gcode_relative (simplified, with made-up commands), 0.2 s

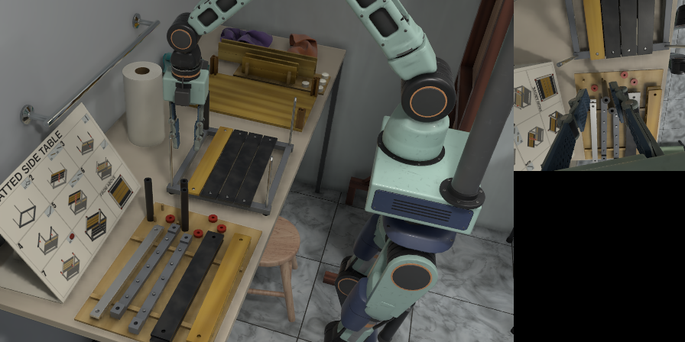R 546 46 228, 0 0 -100, -99 -17 0, 37. Camera 135 1094 1049, 17 -76 -63, -96 -27 7

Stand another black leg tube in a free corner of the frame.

G91 G1 X-6.6 Y34.7 Z-9.6
